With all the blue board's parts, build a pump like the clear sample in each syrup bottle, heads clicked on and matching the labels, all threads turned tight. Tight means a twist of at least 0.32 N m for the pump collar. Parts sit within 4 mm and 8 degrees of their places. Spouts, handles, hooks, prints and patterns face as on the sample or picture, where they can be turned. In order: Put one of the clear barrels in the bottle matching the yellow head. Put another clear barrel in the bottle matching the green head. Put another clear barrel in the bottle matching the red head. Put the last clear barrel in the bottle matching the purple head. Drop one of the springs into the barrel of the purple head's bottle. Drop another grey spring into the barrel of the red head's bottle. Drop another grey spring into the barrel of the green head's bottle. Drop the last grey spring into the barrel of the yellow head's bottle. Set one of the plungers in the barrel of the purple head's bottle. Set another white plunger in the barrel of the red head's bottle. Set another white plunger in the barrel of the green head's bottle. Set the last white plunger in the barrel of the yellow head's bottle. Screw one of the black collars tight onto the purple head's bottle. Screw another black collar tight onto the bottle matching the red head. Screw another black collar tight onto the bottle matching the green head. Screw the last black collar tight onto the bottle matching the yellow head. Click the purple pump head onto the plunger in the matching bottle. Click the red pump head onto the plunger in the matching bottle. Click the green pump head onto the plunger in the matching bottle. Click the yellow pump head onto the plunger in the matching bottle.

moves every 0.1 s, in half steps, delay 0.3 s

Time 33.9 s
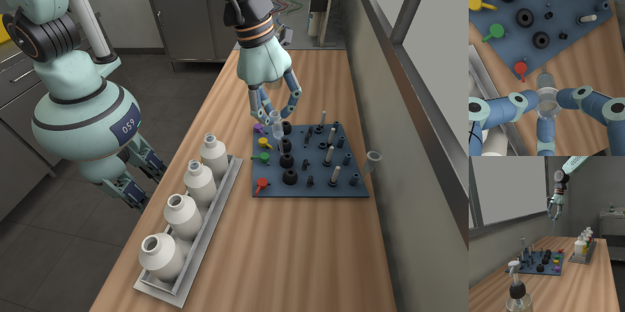C546 R513571345521598495537488408020t500483645i516509645m484508645e431472385

R406492448501500509500
R406492448501500511500
R403492450501500511500
R403492450501500509500m510497495
R409492452501502509500
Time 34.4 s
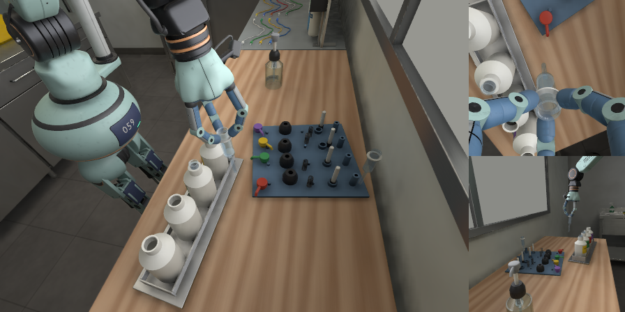C546 R487568331514599496538491408020t500483645i516509645m484508645e419464382

R430494463
R452498475500500506500
R477500488
hold
R500500500
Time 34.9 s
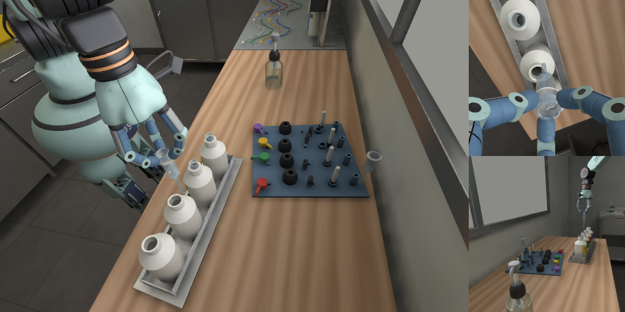C546 R461566318507600497538495408020t500483645i516509645m484508645e409461379

hold
R500502500
R502518501
R503536499i490497495
R503550499
R500560500
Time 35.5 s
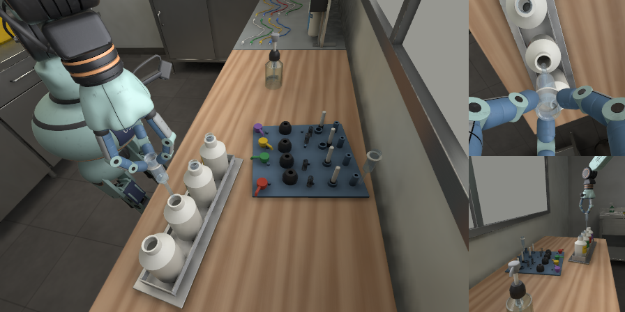C546 R459566317505600497538496408020t500483645i516509645m484508645e409461378

R499562502
R500554500
R500540500
R499528502i490497496m511498495
R499522502
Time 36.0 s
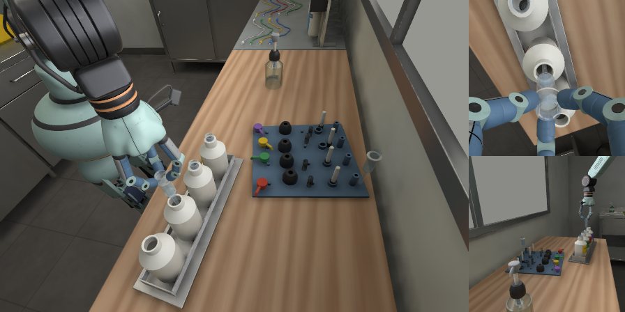C546 R459580317505600497538496408020t500483645i516510645m484508646e413465374

R500522500
R501524498
R500528500
R500534500
R500536500
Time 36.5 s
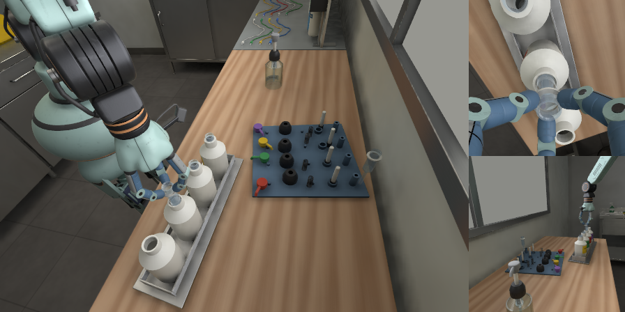C546 R459589317505600497538496408020t500484645i516510645m485509646e416469370

R500530500
R500520500
hold
R500504500
hold
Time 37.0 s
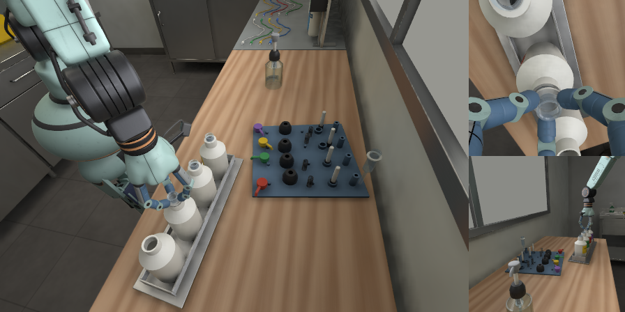C546 R459597317505600497538496408020t500484645i516510645m485509646e419472367

hold
R500502500t500502499i494498498m505498498
R500500500t500499500i499500500m500499500
Rt500498500i502501500m498501500
R500494500t500496500i504502500m496502500
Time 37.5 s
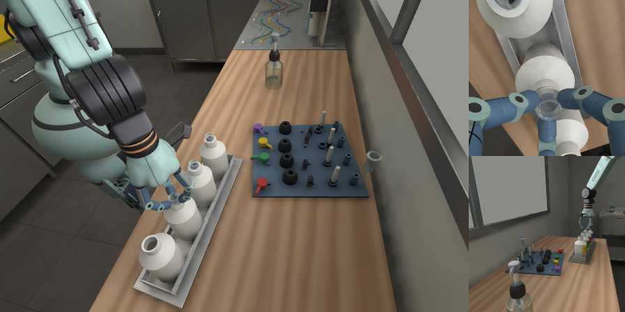C546 R459597317505600497538495408020t500483645i517510646m485509645e419473367

R500478500
R504462501t500497500m497502500
R523456506498502495500t500492501i506503501m493504501
R545456511496504492500t500492501m493504501
R572466519497504490500t500493501m494504501
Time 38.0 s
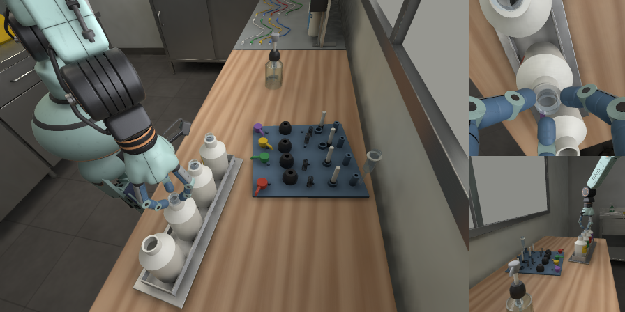C546 R460594317505600497538495408027t500479645i520512646m482510645e418471368

R594476522498504487500t500496501
R602488525496504486500i502501500
R603494527496506486500
R601500526497506484500
R603502527497504484500
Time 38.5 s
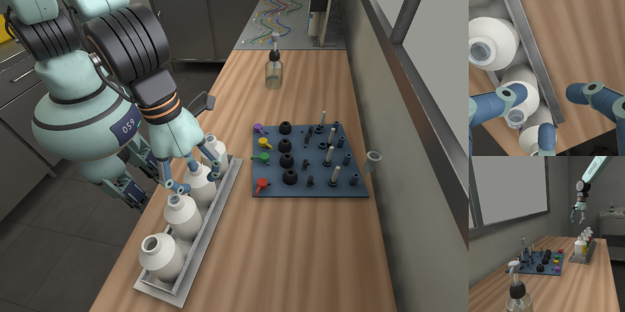C546 R480585322515599493534489406043t500470647i525515647m474515646e422470374

R603506525497504484500
R603508525497504484500
R603510527497504484500
R601510526496506486500
R603512525497506484500
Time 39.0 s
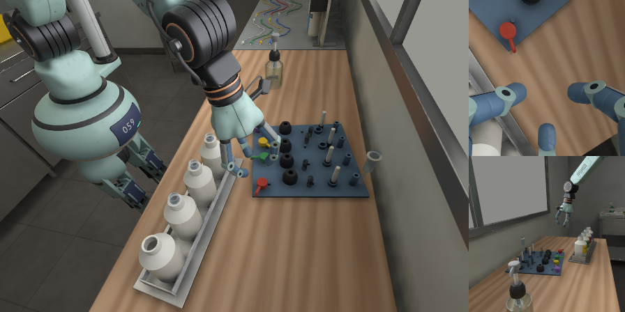C546 R509585329527596490527482405044t500470647i526515647m474515646e433477377

R603514525497504484500
R603514527497504484500
R603516525497504484500
R603516525499504485500
R602516525499504485500
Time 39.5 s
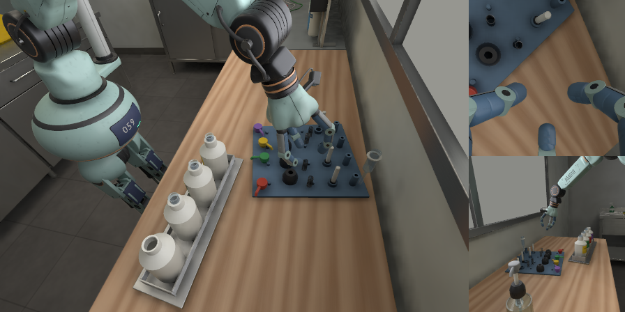C546 R534588335537592486521477405044t500470647i526515647m474515646e443486379

R602518525497504484500
R595518524497504484500
R574514519498504487500
R549510511499502491500
R524506504
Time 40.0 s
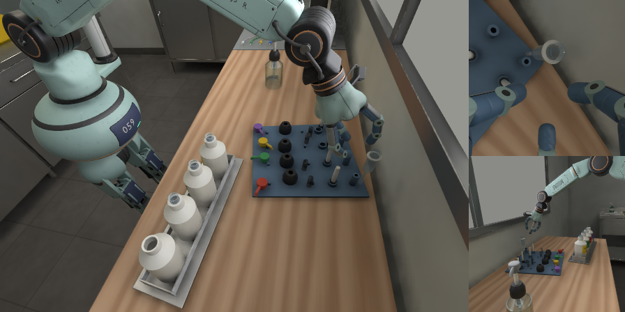C546 R562592343548586483514474405044t500470647i526515647m474515646e455505382

R506502500499500497500
hold
hold
R510510495
R518522491
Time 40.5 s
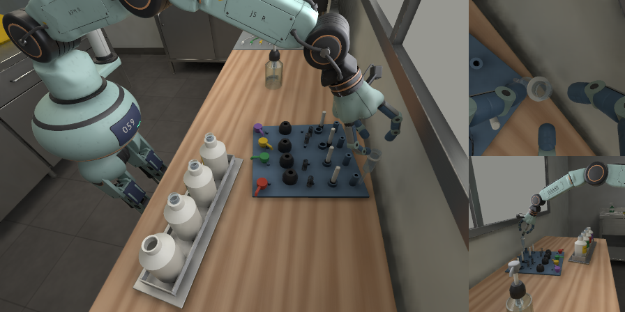C546 R572594345552583482511472405044t500470647i526515647m474515646e460517384

R518532491
R517532493
R510532495
R505532498
R503528499
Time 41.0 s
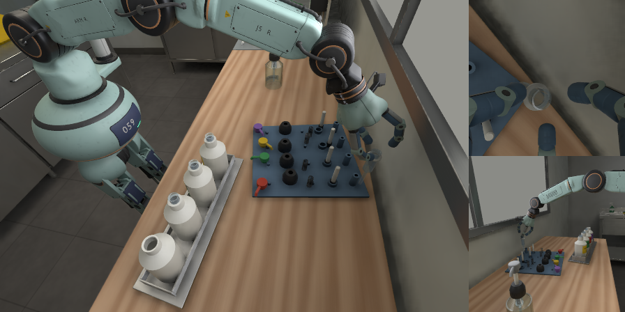C546 R575599343552583482511472405044t500470647i526515647m474515646e462525383

R500526500
R500512500
hold
hold
Rt500505500i496498500m504498500
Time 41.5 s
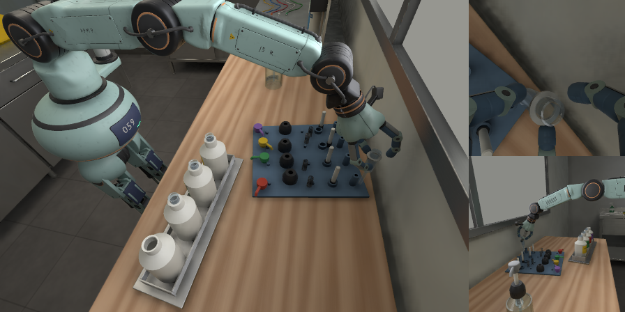C546 R576606343552583482511472405044t500470647i526515647m474515646e463535383

hold
Rt500505500i496498500m504498500
Rt500505500i496497500m504497500
Rt500505500i496497500m504497500
Rt500505500i496497500m504497500
Rt500505500i496498500m504498500
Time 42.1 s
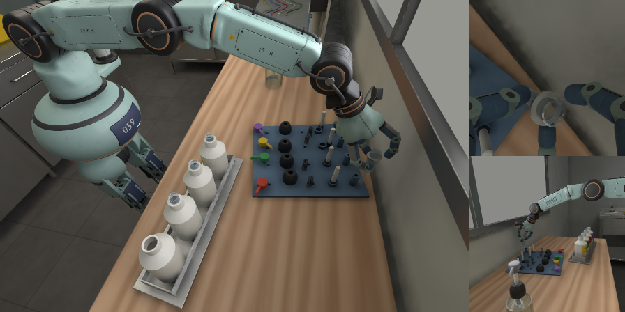C546 R576606343552583482511472405036t500475647i523514647m477513646e463535383

Rt500505500i496498500m504498500
Rt500501500i495498500m505498500
Rt500503498i496498498m504497498
Rt500507496i491494495m509494495
Rt500512494i486492492m513492492
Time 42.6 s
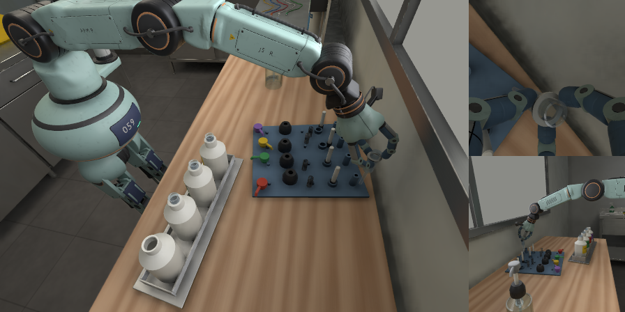C546 R576606343552583482511472405025t500481647i518511647m482510647e463535383

Rt500511495
hold
hold
hold
hold
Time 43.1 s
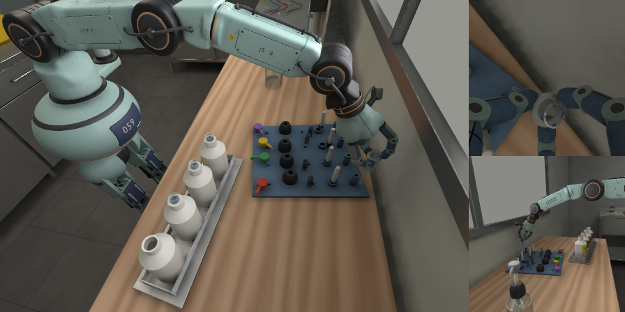C546 R576606343552583482511472405021t500482646i517509646m484509646e463535383

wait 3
R500482500
R500462500
R500444500
R496438499
R483438494
R466442488
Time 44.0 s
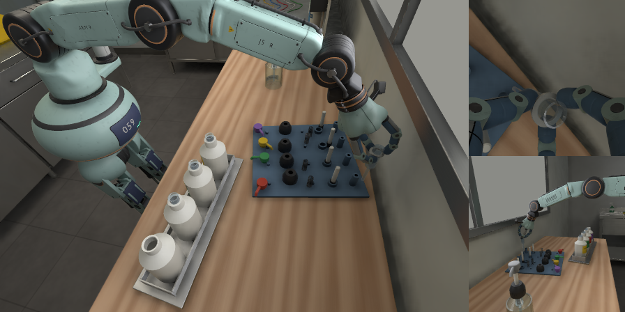C546 R576601343552583482511472405021t500482646i517509646m484509646e463532383

R442446478502498501500
R420454468
R407462462500498500500
R403470462499496502500
R402476464
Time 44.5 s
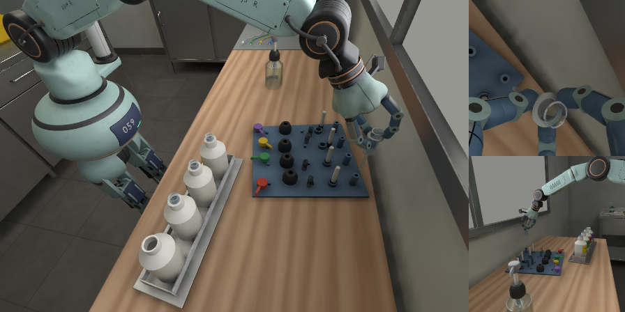C546 R564584338553583482511472405021t500482646i517509646m484509646e455504381

R404482465501498503500i488493494m512491494
R403484462501498503500
R402484460
R404484460501498503500
R401486462501496503500
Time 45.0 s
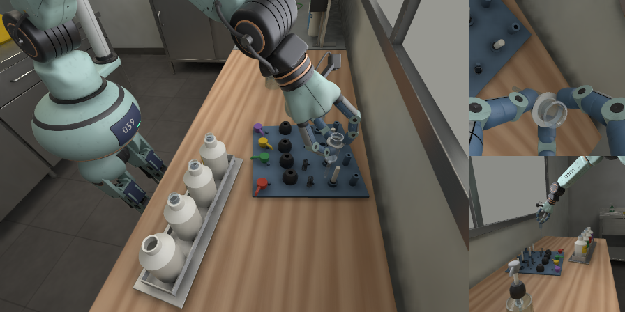C546 R540578329553583483514472405021t500482646i517509646m484509646e442486378

R401488462
R401490462500498500500
R403490462
R402490460499498502500
R402490460499496502500
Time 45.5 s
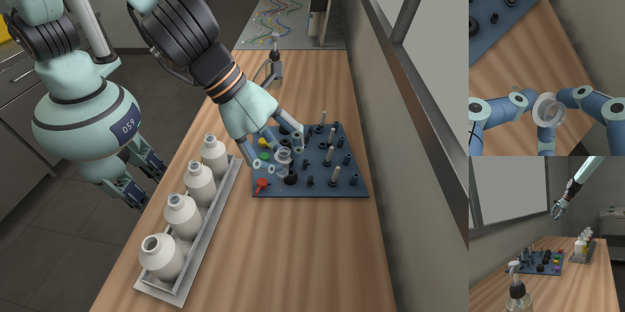C546 R511574318554583485516472405021t500482646i517509646m483509646e424471375

R401492462
R403494462501498503500
R401494462501498503500
R401492462
R401494462500498500500
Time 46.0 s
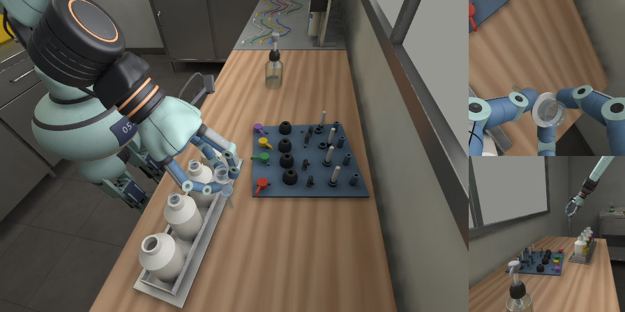C546 R487571308554583485518472406021t500482646i517509646m483509646e413466373

R405496463500496500500
R411496463
R429496471
R452498481
R476498490
